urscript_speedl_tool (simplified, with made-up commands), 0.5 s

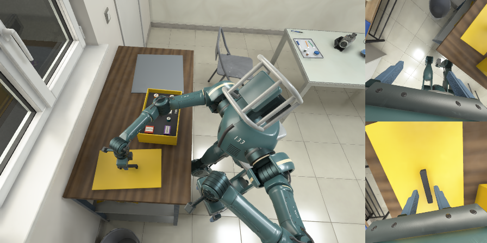R -256 1037 441, -1 100 -1, -5 0 100, 39. L 118 784 188, 0 100 0, -36 0 93, 110. Base. Camera 1107, 3 82 57, 100 -4 0

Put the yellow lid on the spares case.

right: speedl(in_tool([-0.002, 0.001, 0.061, -0.02, -0.01, 0.00]), a=5)
right: rq_move(255)
left: speedl(in_tool([0.000, 0.000, 0.000, 0.00, 0.00, 0.00]), a=5)
left: rq_move(0)
set_base([0.000, 0.000, 0.000])
